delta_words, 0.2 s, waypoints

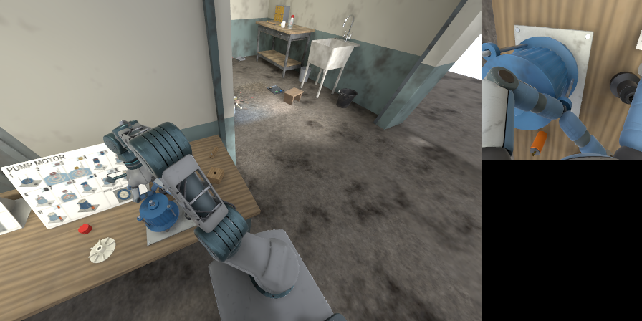R -366 600 350, 10 97 -20, 29 17 94, 2, tips 0 -11 128, 126 0 136, 0 10 127, -125 0 137. Base. Camera 733, 0 74 67, 100 0 0

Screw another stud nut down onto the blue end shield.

R right 1 down 2 away 1 tipaway 3 cw 28 tipright 6 close 1t500503497i500500500m500495496r499500498 B500500500
